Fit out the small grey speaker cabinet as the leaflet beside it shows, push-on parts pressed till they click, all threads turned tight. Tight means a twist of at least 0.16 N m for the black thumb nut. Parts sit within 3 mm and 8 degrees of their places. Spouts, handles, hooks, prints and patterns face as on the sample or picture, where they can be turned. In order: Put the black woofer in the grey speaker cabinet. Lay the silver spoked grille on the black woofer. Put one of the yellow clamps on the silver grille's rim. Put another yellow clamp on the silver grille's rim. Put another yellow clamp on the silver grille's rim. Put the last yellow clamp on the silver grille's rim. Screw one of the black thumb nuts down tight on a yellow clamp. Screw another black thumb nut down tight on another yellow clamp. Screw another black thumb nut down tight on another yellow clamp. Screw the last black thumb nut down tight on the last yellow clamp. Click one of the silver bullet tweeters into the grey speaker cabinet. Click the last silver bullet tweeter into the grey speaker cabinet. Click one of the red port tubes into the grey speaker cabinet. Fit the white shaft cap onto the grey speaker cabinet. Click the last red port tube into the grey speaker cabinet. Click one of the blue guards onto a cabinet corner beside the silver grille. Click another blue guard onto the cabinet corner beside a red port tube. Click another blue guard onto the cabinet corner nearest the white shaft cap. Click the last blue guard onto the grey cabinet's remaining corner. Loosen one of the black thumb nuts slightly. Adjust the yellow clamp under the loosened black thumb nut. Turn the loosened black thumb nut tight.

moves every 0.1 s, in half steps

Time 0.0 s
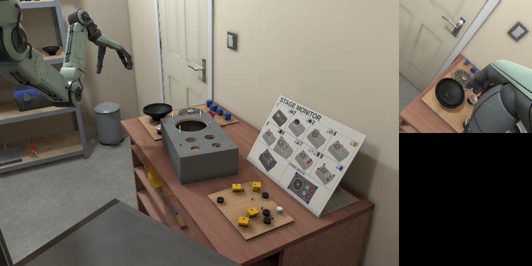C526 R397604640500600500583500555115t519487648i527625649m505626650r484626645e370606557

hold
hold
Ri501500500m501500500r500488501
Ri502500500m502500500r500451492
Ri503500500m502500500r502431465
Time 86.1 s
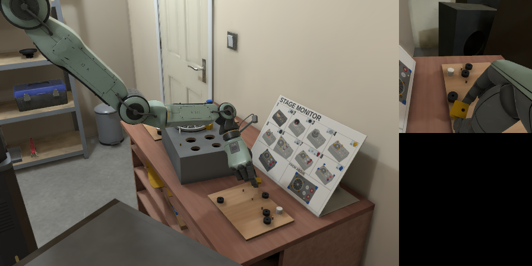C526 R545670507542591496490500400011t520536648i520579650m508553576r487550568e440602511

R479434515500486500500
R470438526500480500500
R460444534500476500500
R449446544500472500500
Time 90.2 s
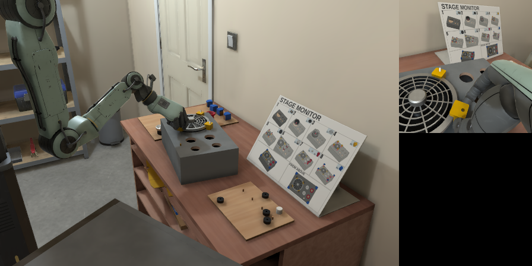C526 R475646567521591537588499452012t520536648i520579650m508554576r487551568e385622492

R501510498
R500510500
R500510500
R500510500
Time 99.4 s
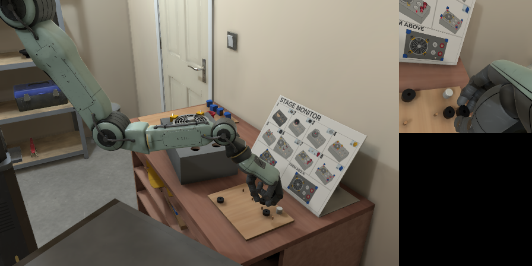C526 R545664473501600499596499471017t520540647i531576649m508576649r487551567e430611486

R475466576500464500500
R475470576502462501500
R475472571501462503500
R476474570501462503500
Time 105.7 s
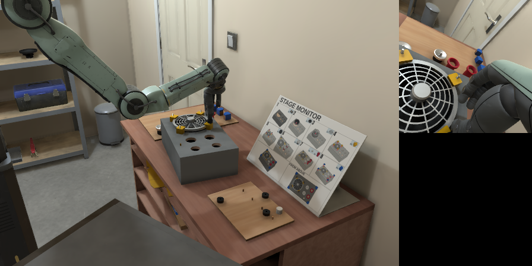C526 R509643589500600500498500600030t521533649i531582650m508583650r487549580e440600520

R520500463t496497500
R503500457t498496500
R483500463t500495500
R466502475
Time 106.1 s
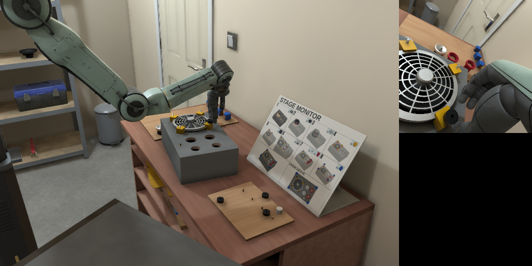C526 R511643581500600501498499600033t517530648i531582650m508583650r487549580e439602516

R460500496
R460500515t502499500
R473502533t502501500
R493502542t503503500
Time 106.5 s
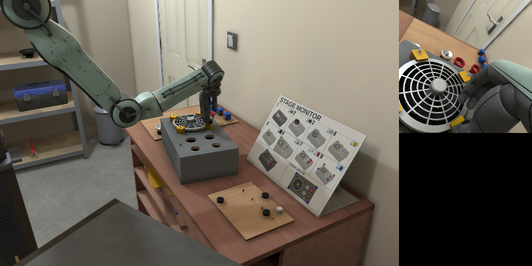C526 R503643583501600501498500600038t519525649i531582650m508583650r487549580e433605515

R514500539t501504500
R532498529t499505500
R543500510t496503500
R544500490t494501500
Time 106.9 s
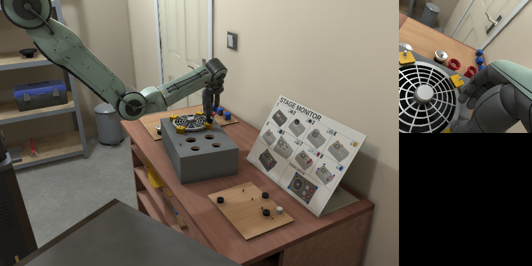C526 R508643590500600500498500600031t523532649i531582650m508583650r487549580e439601520

R532500471t495498500
R516500458
R493500458t499496501
R474500465t500496501
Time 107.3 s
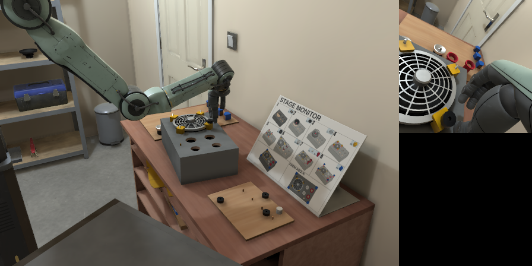C526 R511643582500600501498499600033t517531649i531582650m508583650r487549580e440601516

R463502484t501498500
R462502500t503499500
R487502494
R513504482t503502500
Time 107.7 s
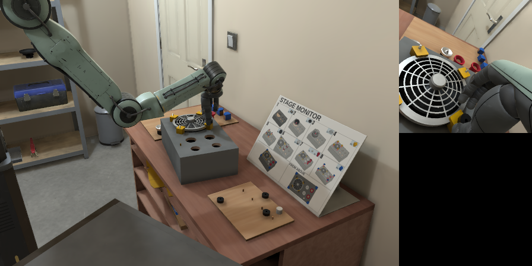C526 R505643579501600500498500600036t519528649i531582650m508583650r487549580e435605514

R518504483t501502500
hold
hold
R499498502
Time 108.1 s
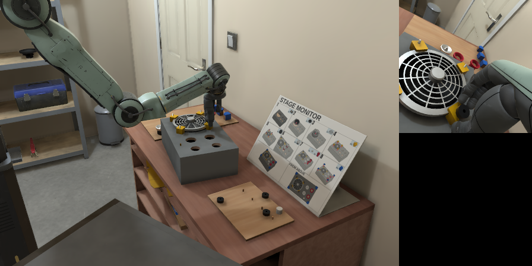C526 R508644577500600501498499600034t520530649i531582650m508583650r487549580e436605513

hold
hold
R512500515
R519498526499498502500
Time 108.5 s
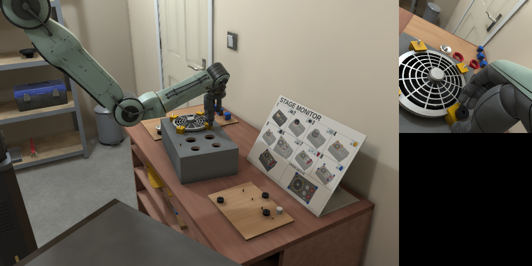C526 R508644579500600501498500600034t520530649i531582650m508583650r487549580e437604514

R497496517
R470498503
R459500510t501502499
R464498527t501504499
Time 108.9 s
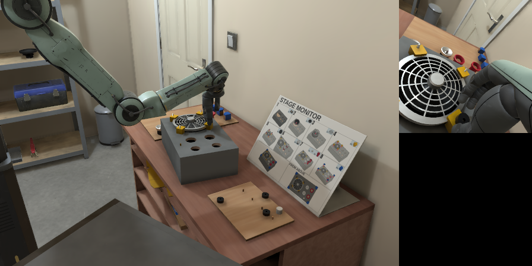C526 R505643581500600500497500600038t519525649i531582650m508583650r487549580e435605515

R485500540t501506499
R508500545
R530500532t499505499
R544500513
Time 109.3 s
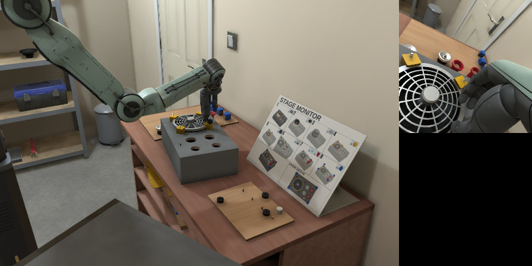C526 R505643589500600500497500600032t522532648i531582650m508583650r487549580e437602519

R541500487t497501500
R529500471t499498500
R510500461
R492500460t500495501
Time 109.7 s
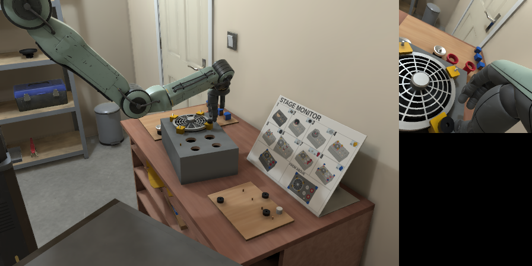C526 R512643585500600500497500600030t518534648i531582650m508583650r487549580e441600518

R472500469t501495501
R457500485t503495501
R457500509t504498501
R466500528t504501500
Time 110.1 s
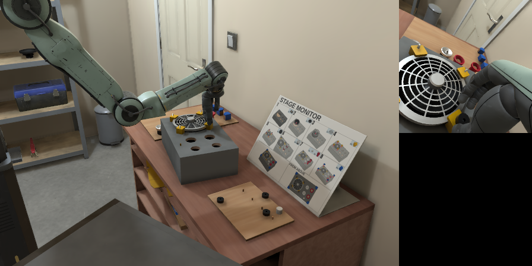C526 R505643581500600500497500600038t518526649i531582650m508583650r487549580e435605515

R487502541t503503500
R507500542t501504500
R528500531t499504500
R540500515t497504499
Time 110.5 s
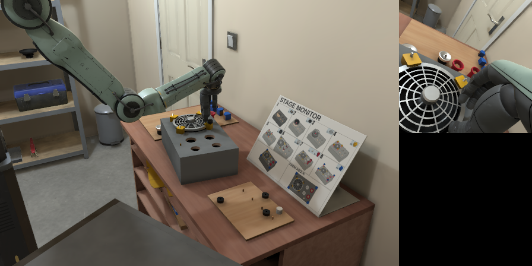C526 R505643589499600500497500600034t525530649i531582650m508583650r487549580e437602519

R543500491t495501499
R534500472t496499500
R513500459t496497500
R493500454t498495501
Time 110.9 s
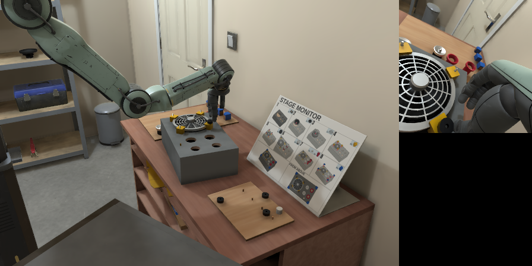C526 R512643585499600500497500600030t518533648i531582650m508583650r487549580e441600518

R478502459
R472504466t502496501
R481504481
Rt502500500
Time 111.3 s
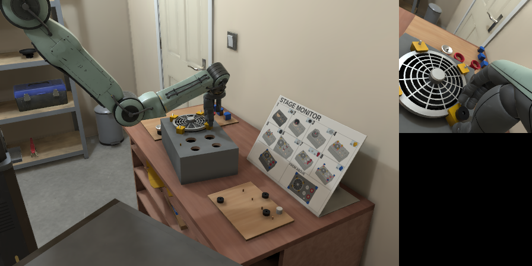C526 R507644577500600500497500600035t518529649i531582650m508583650r487549580e436604514

hold
hold
R512496515
R519494526
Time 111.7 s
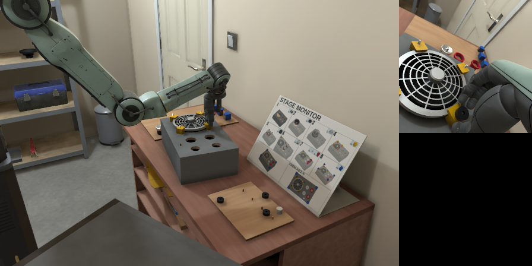C526 R508644579500600500497500600035t519529649i531582650m508583650r487549580e438603515

R502496515
R478500501
R465498504t501503500
R465498516
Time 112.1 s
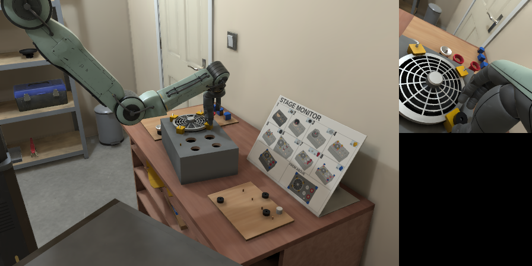C526 R506643581500600500497500600038t518526649i531582650m508583650r487549580e436604515

R477500530t502505499
R493502538t501507499
R511500535
R524500526t498504499
